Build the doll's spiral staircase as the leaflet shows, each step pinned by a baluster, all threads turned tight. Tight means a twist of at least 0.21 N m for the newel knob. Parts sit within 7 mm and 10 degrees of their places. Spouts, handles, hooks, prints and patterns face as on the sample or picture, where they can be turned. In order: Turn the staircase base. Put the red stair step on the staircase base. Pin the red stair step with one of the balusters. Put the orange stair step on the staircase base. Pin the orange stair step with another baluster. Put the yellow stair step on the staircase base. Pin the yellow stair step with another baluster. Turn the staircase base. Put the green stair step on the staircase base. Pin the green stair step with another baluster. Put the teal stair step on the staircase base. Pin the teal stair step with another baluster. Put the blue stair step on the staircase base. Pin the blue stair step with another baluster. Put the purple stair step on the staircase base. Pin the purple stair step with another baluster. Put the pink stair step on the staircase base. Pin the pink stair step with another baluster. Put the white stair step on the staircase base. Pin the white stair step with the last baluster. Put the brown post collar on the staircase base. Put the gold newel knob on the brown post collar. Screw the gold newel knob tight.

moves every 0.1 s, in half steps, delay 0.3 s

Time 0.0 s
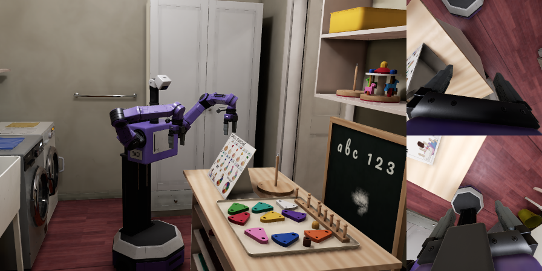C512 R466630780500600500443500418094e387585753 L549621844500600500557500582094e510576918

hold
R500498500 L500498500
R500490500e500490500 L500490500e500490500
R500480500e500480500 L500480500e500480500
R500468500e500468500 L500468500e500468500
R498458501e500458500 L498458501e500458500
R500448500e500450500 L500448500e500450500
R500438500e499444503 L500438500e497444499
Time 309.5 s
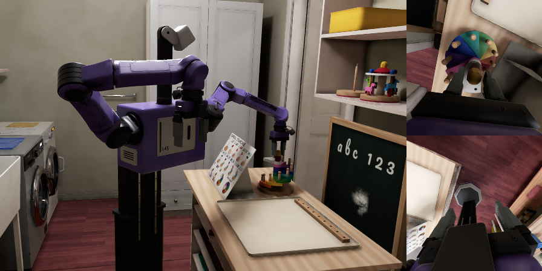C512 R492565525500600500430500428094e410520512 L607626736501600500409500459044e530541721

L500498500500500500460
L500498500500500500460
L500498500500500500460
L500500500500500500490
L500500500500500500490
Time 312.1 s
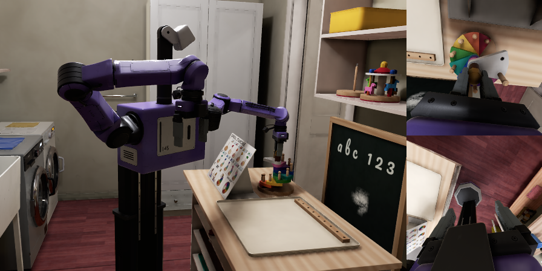C512 R492565525500600500430500428094e410520512 L607626736500600500497500600029e525558726

L500500500499630497500
L500500500499632497500
L500500500499632497500e498540499
L500500500499630497500
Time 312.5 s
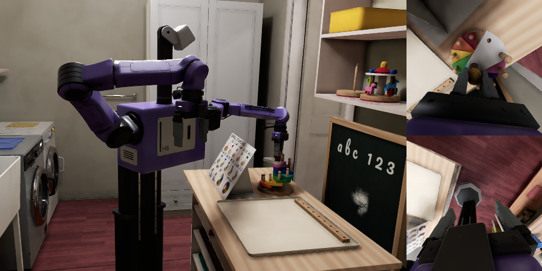C512 R492565525500600500430500428094e410520512 L607626736500600500567500574029e524564727

L500500500499630497500
L500500500499630497500
L500500500499630497500e500538496
L500500500499630497500
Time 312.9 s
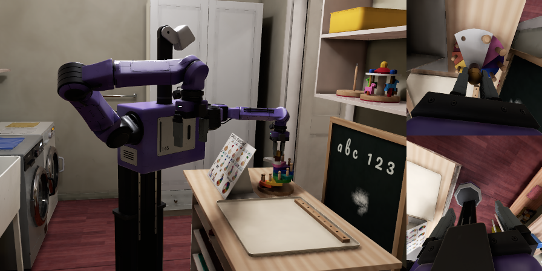C512 R492565525500600500430500428094e410520512 L607626736500600500600500505029e524570727

L500500500499630497500
L500500500499632497500e503538493
L500500500499632497500
L500500500499628497500
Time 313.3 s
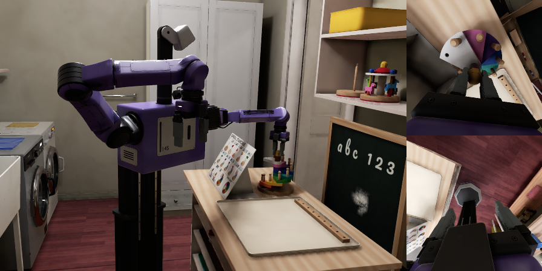C512 R492565525500600500430500428094e410520512 L607627736500600500575500433029e524576726

L500500500499610497500e502532492
L500500500499588497500
L500500500499554497500
hold
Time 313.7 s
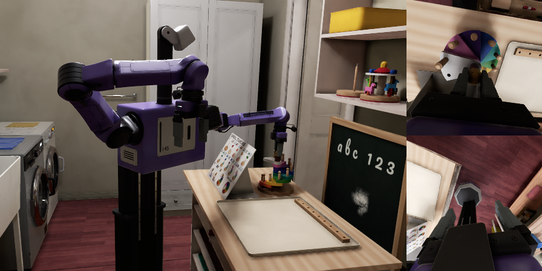C512 R492565525500600500430500428094e410520512 L607627736500600500506500400029e524581725

L500500500498508499500
hold
hold
L500500500498500499515
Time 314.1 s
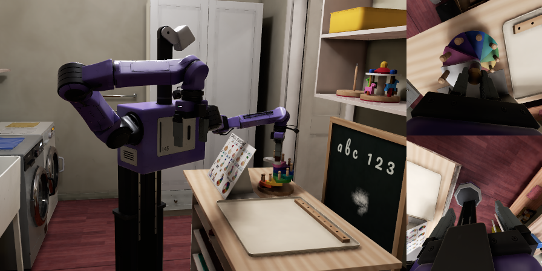C512 R492565525500600500430500428094e410520512 L607627736500600500467500406029e525585724

hold
hold
L498500499500500500500
L498500499500496500500
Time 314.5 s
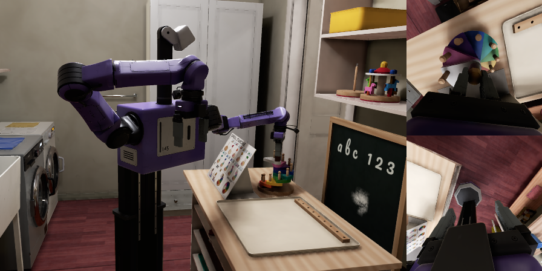C512 R492565525500600500430500428094e410520512 L607627736500600500466500406037e525585724

L498500499500476500500
L500498500500450500500
L500498500500416500500e497482505
L500498500500392500500
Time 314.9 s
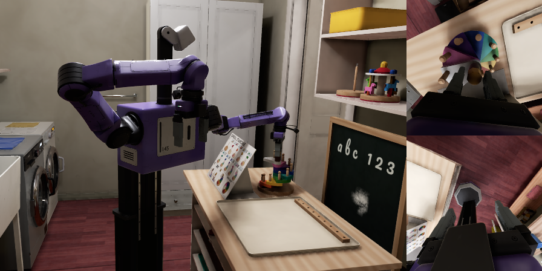C512 R492565525500600500430500428094e410520512 L607627736500600499466500406044e525585724

L500500500500376500500
L500500500500372500500e497470507
L500500500499370502500
L500500500499370502500
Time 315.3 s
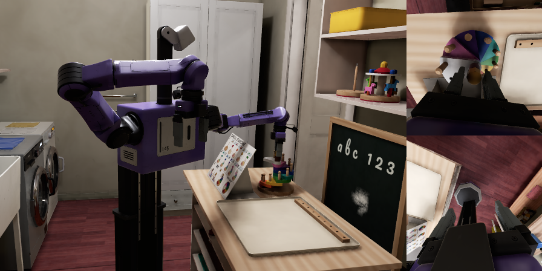C512 R492565525500600500430500428094e410520512 L607627736501600499507499400044e524582725

L500500500500370500500e497466505
L500500500500370500500
L500498500500370500500
L500498500498370499500e503468503
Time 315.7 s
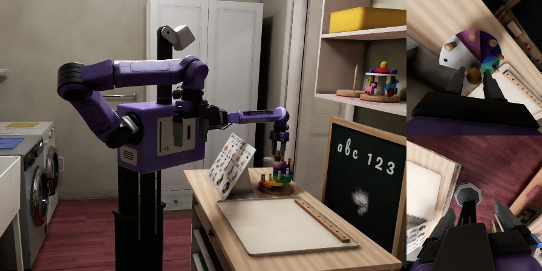C512 R492565525500600500430500428094e410520512 L607627736500600499575500434044e524576726

L500498500500370500500
L499500497498370499500
L500500500499370502500e503464499
L500500500499368502500
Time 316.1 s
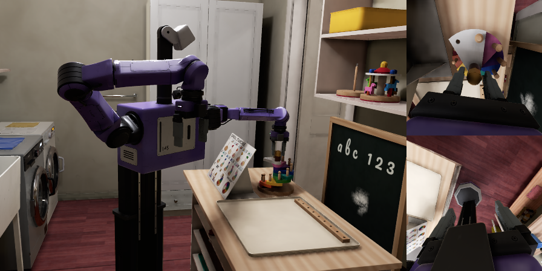C512 R492565525500600500430500428094e410520512 L607627736500600500600500505044e523570727

L500500500499368502500
L500500500500370500500e505470498
L498500499500370500500
L500498500500370500500
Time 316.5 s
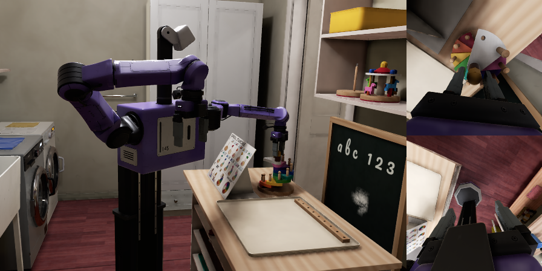C512 R492565525500600500430500428094e410520512 L607627736500600500567500574044e524564727

L500498500498370499500
L500500500498370499500
L498500499498370499500e505466494
L498500499499370502500
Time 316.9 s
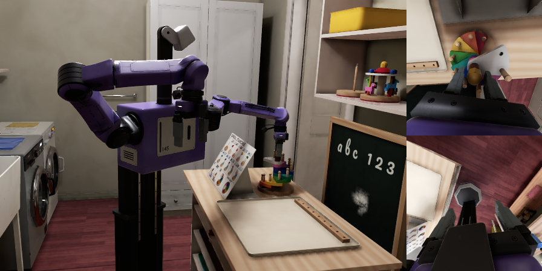C512 R492565525500600500430500428094e410520512 L607627736500600500496500600044e525558726

L500498500499370502500
L500500500500370500500
L500500500500370500500e512466488
L500500500500374500500
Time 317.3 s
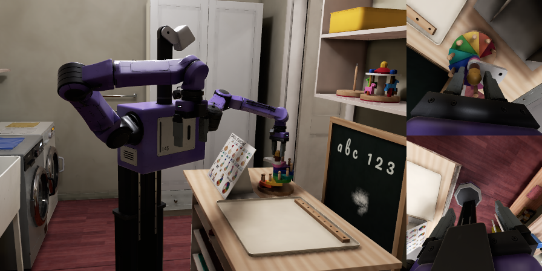C512 R492565525500600500430500428094e410520512 L607627736500600500427501568044e526551725

L500498500498390499500
L500498500500412500500
L500500500500446500500
L500500500500474500500
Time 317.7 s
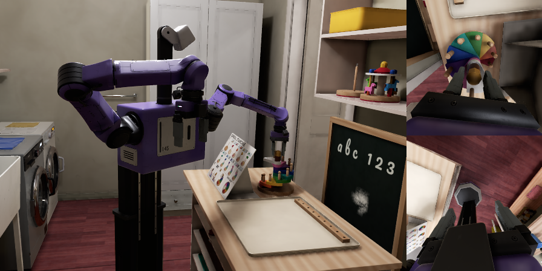C512 R492565525500600500430500428094e410520512 L607627735500600500400500497044e528545723

hold
hold
hold
L500500500500500500460
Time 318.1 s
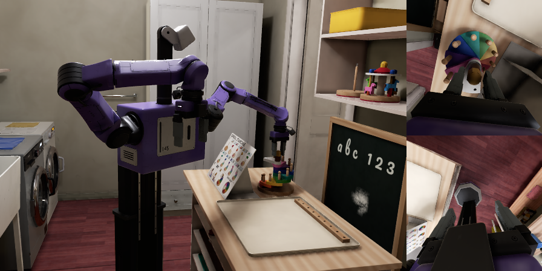C512 R492565525500600500430500428094e410520512 L607627735500600500409500458044e530541721

L500500500500500500460
L500500500500500500467
hold
L500502500
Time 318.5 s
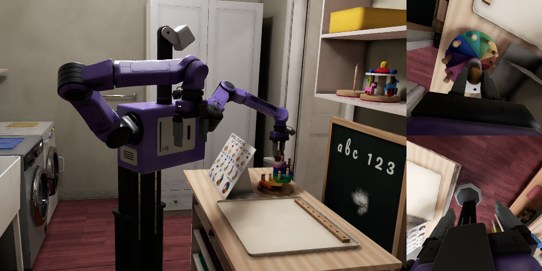C512 R492565525500600500430500428094e410520512 L607627736500600500409500458029e530541721

L500506500
L500510500
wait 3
L500510500500524500500
L500510500500552500500e491520509
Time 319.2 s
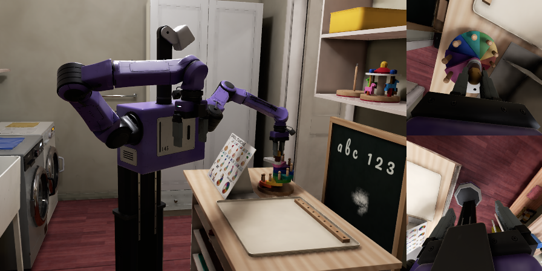C512 R492565525500600500430500428094e410520512 L607627736501600500409500458029e530541721

L500510500500586500500e487532514
L500510500500610500500e484540517
L500510500500624500500
L500510500501630498500
L500510500501632498500
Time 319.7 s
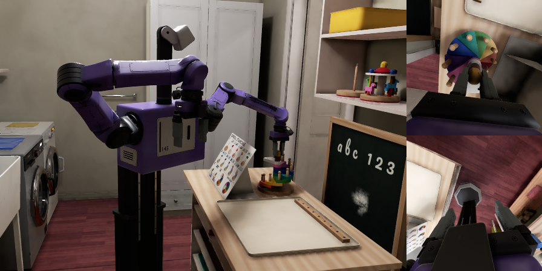C512 R492565525500600500430500428094e410520512 L607627736500600499402500480029e529543722

L500510500501634498500
L500510500501634498500e486542511
L500510500501632498500e489544510
L500510500500632500500e490546508
